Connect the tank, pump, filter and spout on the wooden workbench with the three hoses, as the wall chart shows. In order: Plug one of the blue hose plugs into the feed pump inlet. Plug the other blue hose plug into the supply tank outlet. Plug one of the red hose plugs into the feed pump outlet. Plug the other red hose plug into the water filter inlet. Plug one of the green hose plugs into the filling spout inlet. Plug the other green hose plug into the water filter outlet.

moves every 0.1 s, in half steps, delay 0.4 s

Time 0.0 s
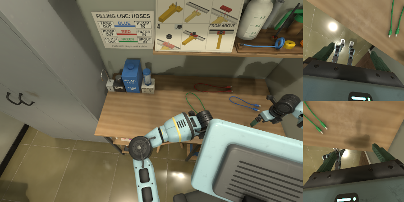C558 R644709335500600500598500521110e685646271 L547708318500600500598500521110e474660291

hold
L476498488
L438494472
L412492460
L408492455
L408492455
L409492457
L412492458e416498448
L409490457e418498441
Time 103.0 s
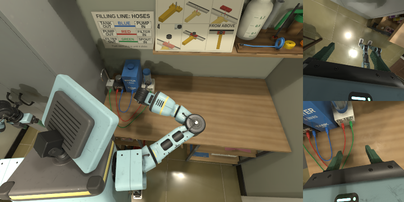C558 R476712388505589545599500488070e537672320 L307699339500600500600500503110e257670286

hold
hold
hold
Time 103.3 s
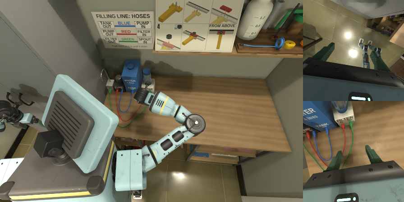C558 R476712388505589546599500488070e537672320 L307699339500600500600500503110e257670286

done
